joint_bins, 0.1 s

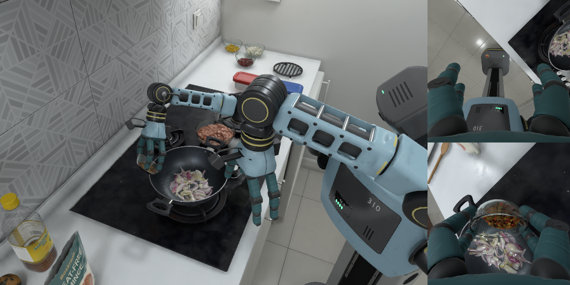R joints 59 70 -36 74 -81 89 -93, 541 -442 1062, 34 43 -84, 14 -90 -41, 62, tips 19 -40 131, 19 39 131, -19 43 131, -19 -43 131. L joints 152 -9 -126 55 -18 100 -40, 409 -49 1279, 0 0 -100, 0 -100 0, 112, tips 19 66 131, 19 -66 131, -19 -66 131, -19 66 131. Torso joints 702. Camera 668 344 1790, -31 -70 -64, -92 38 3

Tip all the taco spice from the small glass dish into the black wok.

124 129 131 127 135 127 111 108 128 128 128 128 128 128 128 128 128 128 128 128 128 128 128 128 128 128 128 255 128 128 128 128 128 128 128 128 128 128 128 128 128
